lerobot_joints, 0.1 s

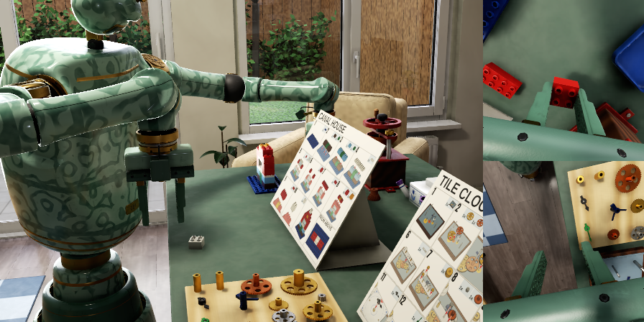R joints 109 70 -89 121 -123 118 72, 421 -319 210, -2 0 -100, 86 50 -1, 48. L joints 68 64 -54 69 109 -108 2, 518 545 79, 0 2 -100, 53 85 2, 30. Torso joints 254. Base. Camera 870 -1111 560, -34 90 -27, 94 34 -4
{"right_j1.pos": 108.8, "right_j2.pos": 70.1, "right_j3.pos": -89.5, "right_j4.pos": 121.4, "right_j5.pos": -122.9, "right_j6.pos": 117.8, "right_j7.pos": 71.7, "right_grip.pos": 44, "left_j1.pos": 67.6, "left_j2.pos": 64.4, "left_j3.pos": -54.5, "left_j4.pos": 68.7, "left_j5.pos": 109.0, "left_j6.pos": -107.9, "left_j7.pos": 2.4, "left_grip.pos": 28, "t1.pos": 254.2, "forward.pos": 0.0, "left.pos": 0.0, "turn_left.pos": 0.0}

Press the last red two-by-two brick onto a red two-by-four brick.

{"right_j1.pos": 108.8, "right_j2.pos": 70.1, "right_j3.pos": -89.5, "right_j4.pos": 121.4, "right_j5.pos": -122.9, "right_j6.pos": 117.8, "right_j7.pos": 71.7, "right_grip.pos": 44, "left_j1.pos": 68.0, "left_j2.pos": 71.5, "left_j3.pos": -53.8, "left_j4.pos": 79.5, "left_j5.pos": 116.1, "left_j6.pos": -113.3, "left_j7.pos": 3.2, "left_grip.pos": 0, "t1.pos": 254.2, "forward.pos": 0.0, "left.pos": 0.0, "turn_left.pos": 0.0}
